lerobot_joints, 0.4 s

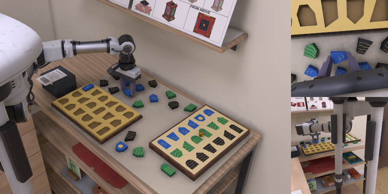R joints -44 83 91 92 -83 -89 -44, 789 -20 840, 0 0 -100, 6 100 0, 41. Torso joints 639. Base. Camera -192 -720 1722, 68 42 -61, 53 -85 1
{"j1.pos": -44.1, "j2.pos": 82.6, "j3.pos": 91.0, "j4.pos": 91.5, "j5.pos": -82.8, "j6.pos": -89.2, "j7.pos": -44.3, "grip.pos": 37, "t1.pos": 639.4, "forward.pos": 0.0, "left.pos": 0.0, "turn_left.pos": 0.0}

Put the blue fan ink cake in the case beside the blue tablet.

{"j1.pos": -49.6, "j2.pos": 84.0, "j3.pos": 89.8, "j4.pos": 96.8, "j5.pos": -84.1, "j6.pos": -91.0, "j7.pos": -64.2, "grip.pos": 32, "t1.pos": 638.8, "forward.pos": -0.2, "left.pos": 0.0, "turn_left.pos": 0.0}
